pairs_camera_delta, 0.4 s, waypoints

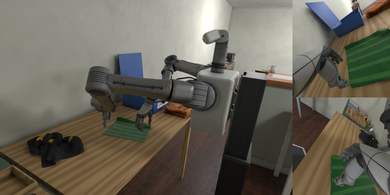R -4 186 1267, 5 91 42, -70 33 -64, 65, tips 12 10 134, 25 92 136, 7 91 135, -11 92 131. L -261 159 1291, -6 89 44, -3 44 -90, 66, tips 12 -10 134, 24 -91 136, 6 -92 135, -11 -92 131. Base. Camera 1426, 7 -95 -31

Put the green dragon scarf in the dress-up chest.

R: position x=-9 y=-72 z=+86 rotation rx=-2.3 ry=+23.0 rz=+8.6 thumb thumb_x=+0 thumb_y=+1 thumb_z=+0 index index_x=+0 index_y=+0 index_z=+0 middle middle_x=+0 middle_y=-1 middle_z=+0 ring ring_x=+0 ring_y=-1 ring_z=+0 | L: position x=+15 y=-22 z=-58 rotation rx=-6.2 ry=-24.3 rz=-9.7 grip=-1 thumb thumb_x=+0 thumb_y=+0 thumb_z=+0 index index_x=+0 index_y=+0 index_z=+0 middle middle_x=+0 middle_y=+0 middle_z=+0 ring ring_x=+0 ring_y=+0 ring_z=+0 | base forward=+0 left=+0 turn_left=+0.0
